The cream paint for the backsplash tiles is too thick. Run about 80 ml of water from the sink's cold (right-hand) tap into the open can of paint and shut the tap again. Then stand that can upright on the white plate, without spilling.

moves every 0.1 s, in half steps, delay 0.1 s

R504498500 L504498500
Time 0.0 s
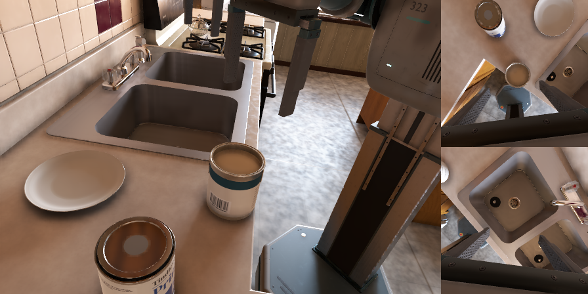C535 R491555477500600500439500580128e514501397 L520552363500600500439500579128e585490308

R505500497499496503500 L508498495
R506504491498492504500 L513498487
R509512480494484509500 L528498469
R511522469490474514500 L543498447
R515530460485464517500 L560498427
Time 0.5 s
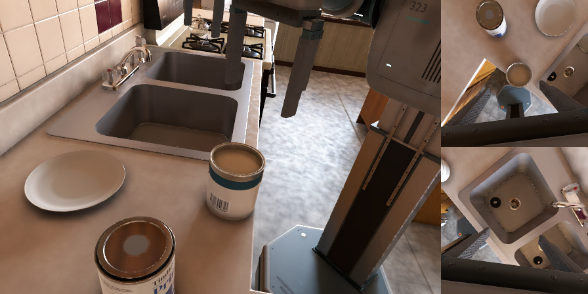C535 R491556476498600498437500577128e514501396 L522552362500600500439500579128e586490306

R519534455481458519500 L573498409
R521536451480456517500 L582498401
R521536451477456517500e506478499 L586498396e593506418
R520536450476456515500e507456507 L586498396e598506422
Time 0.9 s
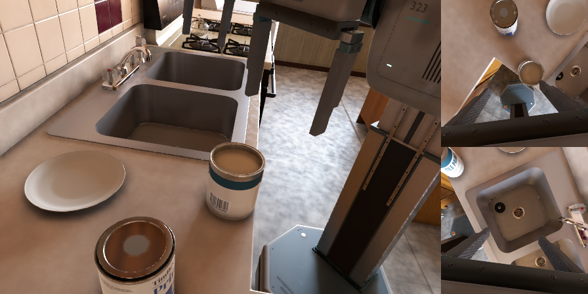C535 R494561469490599488422500563128e516499395 L531552349500600500439500579128e596491295

R522536448475456513500e503452512 L585498395e601506427
R523536450475456513500e498458515 L582498401
R525536449476456510500e494456525 L576498407
R524534447475456509500e493456526 L562498426
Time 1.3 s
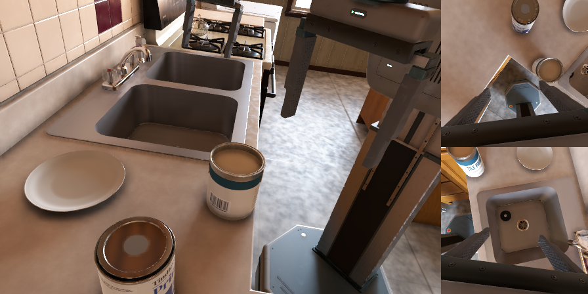C535 R496568461487596473410500543128e516493397 L544552333500600500439499579128e612492283

R523534443474456507500e490470525 L546498445
R523532438474456504500e493470523 L529498468
R522530434476454503500e498468520
R522528425478454502500e506478506
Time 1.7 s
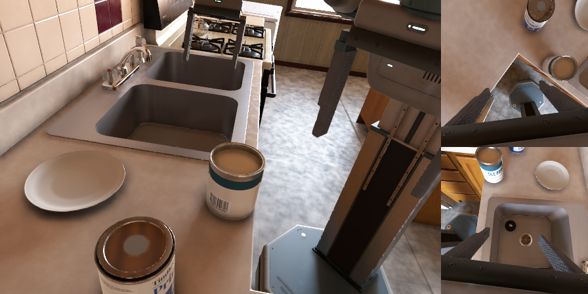C535 R500573452491590458402500520128e515487401 L552552322500600501439499579128e623493276

R522524418479452501500
R523522408481452500500e522492479
R521518397483452499500e532480475
R517514388485452498500e542482465
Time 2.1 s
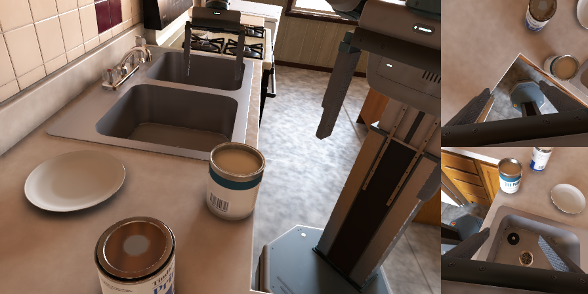C535 R503578440503585447400500494128e516484401 L552552322500600500439500579128e624493276

R516510382486450497500e549494450 L503498501
R515510377488450496500
R514510376488450496500e552498451
R514510376490450495500e548490463
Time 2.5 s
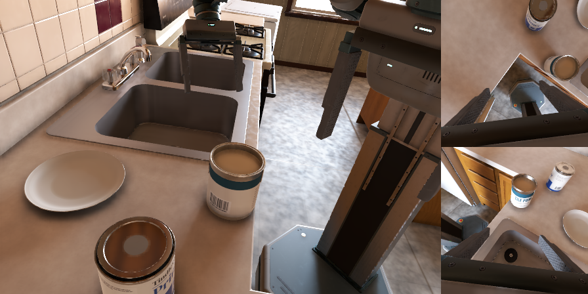C535 R505580422519580444405500468128e523482395 L552552321500600500439500579128e624493276

R515508377490450495500e544494465
R514508380490450495500e540508463
R514508380490450495500e537522461
R513510378491450494500
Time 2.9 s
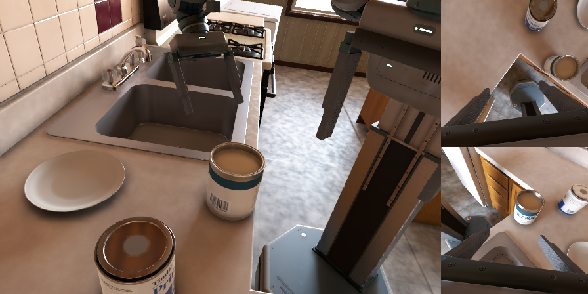C535 R507582403537577448418501443128e530481388 L552552321500600500439500579128e624493276

R512510379491450494500
R513508386492452491500
R511508394492456491500
R511506413493462493500
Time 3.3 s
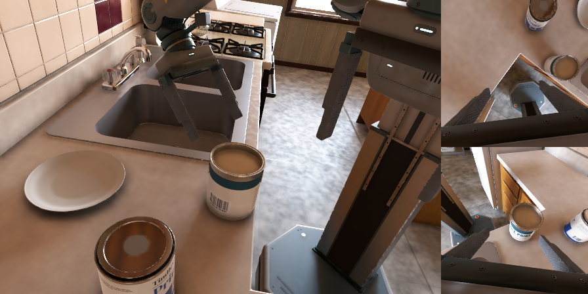C535 R508583384553573457436501423128e536486382 L553552321500600500439500579128e624493276

R507504436495472496500
R504500462496484498500
L502498503
hold
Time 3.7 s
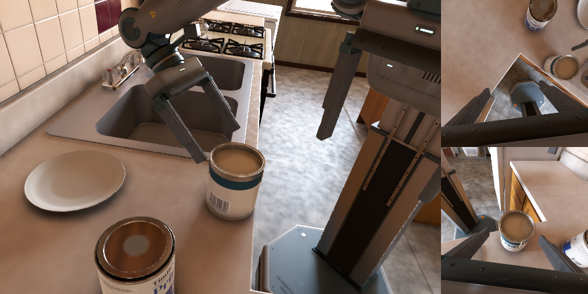C535 R509584371563570466451501413128e537491380 L553552321500600500439500579128e624493276

R502498499
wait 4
R500498504
R501498506 L501496506
hold
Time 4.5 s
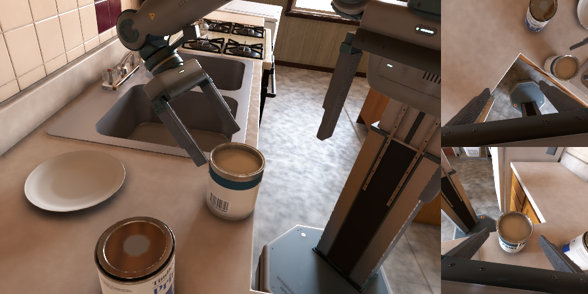C535 R509584370563570466452500412128e537491380 L553552321500600500439500579128e624493276

hold
hold
hold
R507504500
R516512495
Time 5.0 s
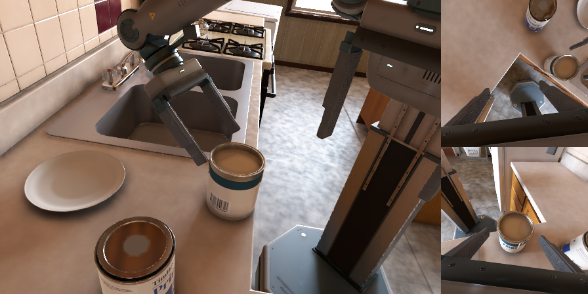C535 R509584371563570466452500412128e537491380 L553552322500600500439500579128e624493276

R532530487e509508492
R544544480e505500497
R552554474e498492504
R554554473e499494503
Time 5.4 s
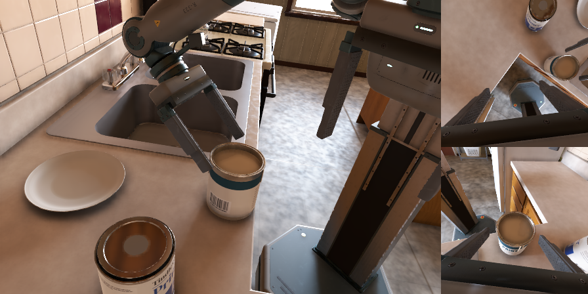C535 R513588369563569466452500412128e538491379 L553552322500600500439500579128e624493276

R547546480e501506497
R535534485e506508494
R521520492e503512493
hold
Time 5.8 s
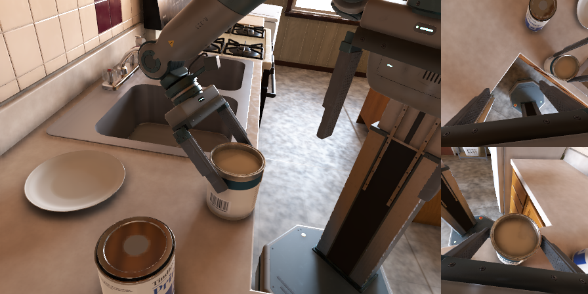C535 R520596365563569466452500412128e539490378 L553552322500600500439500579128e624493276

hold
R502500503500500500468
hold
hold
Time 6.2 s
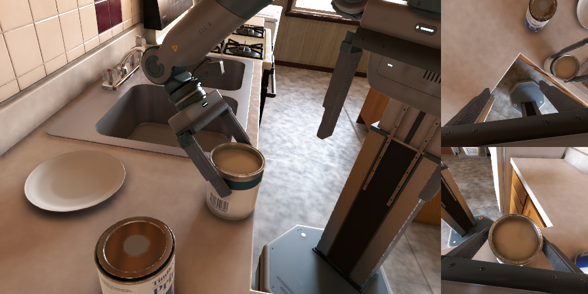C535 R521597364563570465452500412111e540491378 L553552322500600500439500579128e624493276

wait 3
R500488504
R500478507
R494458513498502501500
R488440519498504501500
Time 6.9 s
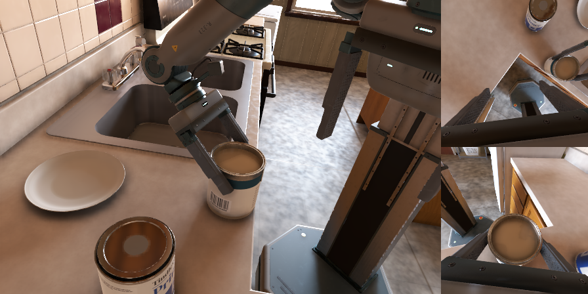C535 R521597364563570466452501412111e540491378 L552552321500600500439500579128e624493276

R480438529498512501500
R472442539500520500500
R462460552499530498500
R452474563499540498500
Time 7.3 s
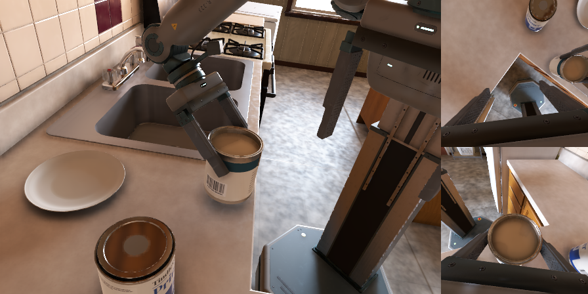C535 R519589368560570461446500416111e540485380 L553552321500600500439500579128e624493276

R449488572499546498500
R445492577500550500500
R444492580500550500500e441486553
R444492580500552500500e441488556
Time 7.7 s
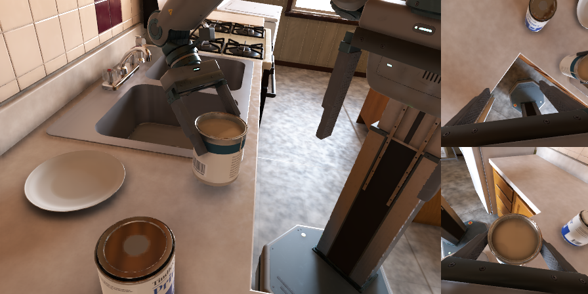C535 R510587379549570448427500432111e533481386 L552552322500600500439500579128e624493276

R445492582500552500500e442490558
R443492583500552500500e443490559
R443492583500552500500e449500551
R442492584500552500500e455516538
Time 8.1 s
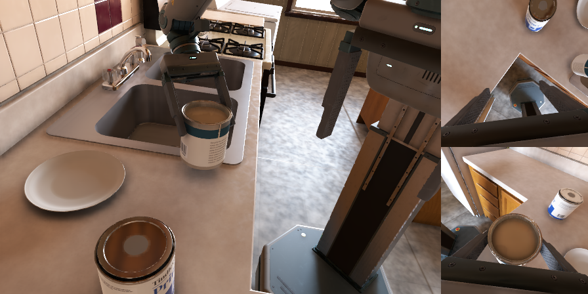C535 R501587391532570436411500455111e525479394 L552552322500600500439500579128e624493276

R443494583500552500500e459522533
R443494583500552500500e457516541
R442492584500552500500e457506548
R443492586500552500500e457498555
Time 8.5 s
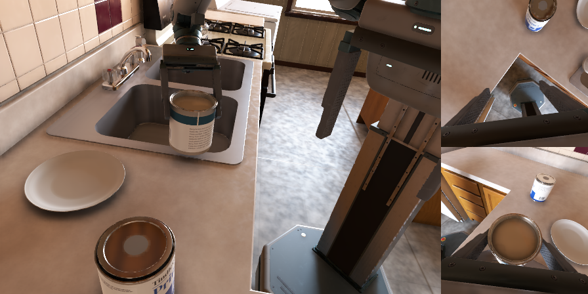C535 R492587404513570430402500482111e518481400 L552552322500600500439500579128e624493276

R444492587500552500500e458498557
R444492587500552500500e461496558
R444492587500552500500e464498556
R445496586500552500500e467500553
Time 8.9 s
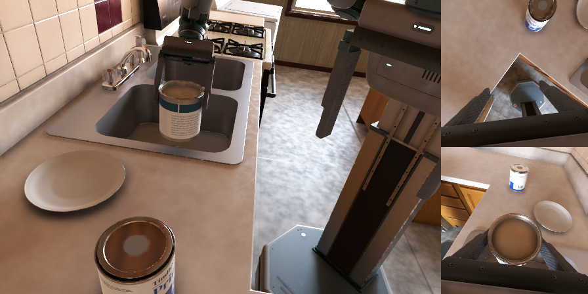C535 R483587417493570429401500510110e512480409 L552552322500600500439500579128e624493276

R447502585500552500500e468506551
R450510583498552501500e469508545
R454518581498552501500e468520543
R457528579500552500500e471524537
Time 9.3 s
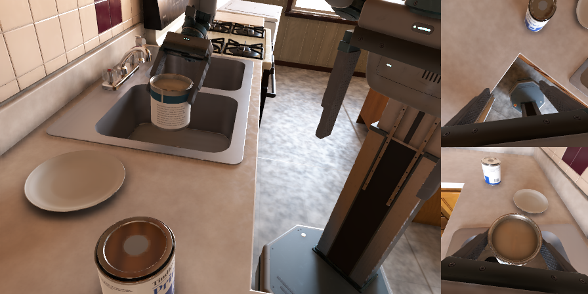C535 R474589430473570434407500538110e507480417 L552552322500600500439500579128e624493276

R462538576500552500500e471532532
R465546572500552500500e471538530 L504498500
R468554570500552500500e472546527
R471558570500554500500e474550523
